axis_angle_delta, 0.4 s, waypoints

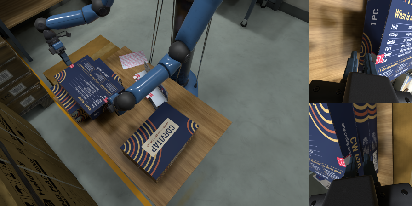R 533 -396 835, 12 56 -82, -10 -82 -57, 16. L 596 7 834, -2 -57 -82, -18 -81 56, 16. Base. Camera 850 471 1694, -40 -31 -86, -59 80 -1

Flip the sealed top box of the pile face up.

right position: -0.2 -0.3 0.4; rotation: 0.48 -0.88 0.05 7.7
left position: -0.3 0.2 0.4; rotation: -0.43 -0.90 -0.08 15.6
base: 0.0 0.0 0.0
